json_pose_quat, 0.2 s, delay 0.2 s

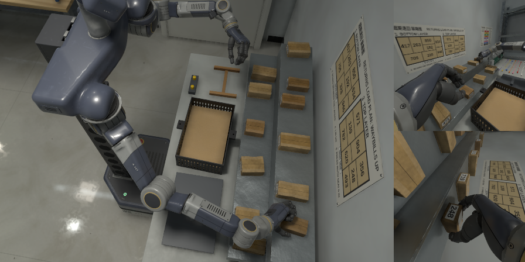R 735 -363 201, 78 -10 -62, 13 99 0, 70, tips 15 4 124, 24 89 125, 6 89 125, -10 40 66, -21 39 60. L 457 242 311, 0 -70 -71, -80 43 -42, 11, tips 15 -34 124, 24 -61 125, 7 -60 125, -10 -40 66, -21 -39 60. Base. Camera 448 -649 1312, -8 47 -88, 98 18 0
{"right": {"position": [0.735, -0.363, 0.201], "rotation": [0.435, 0.061, 0.898, -0.029], "gripper": 0.070, "thumb": [0.015, 0.004, 0.124], "index": [0.024, 0.089, 0.125], "middle": [0.006, 0.089, 0.125], "ring": [-0.010, 0.040, 0.066], "little": [-0.021, 0.039, 0.060]}, "left": {"position": [0.457, 0.242, 0.311], "rotation": [0.171, 0.414, -0.827, 0.340], "gripper": 0.011, "thumb": [0.015, -0.034, 0.124], "index": [0.024, -0.061, 0.125], "middle": [0.007, -0.060, 0.125], "ring": [-0.010, -0.040, 0.066], "little": [-0.021, -0.039, 0.060]}, "base": [0.000, 0.000, 0.000]}

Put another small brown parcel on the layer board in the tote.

{"right": {"position": [0.734, -0.363, 0.201], "gripper": 0.037, "thumb": [0.015, 0.018, 0.124], "index": [0.024, 0.077, 0.125], "middle": [0.006, 0.078, 0.125], "ring": [-0.010, 0.040, 0.065]}, "left": {"position": [0.456, 0.242, 0.311], "gripper": 0.012, "middle": [0.006, -0.060, 0.125], "little": [-0.021, -0.039, 0.059]}}
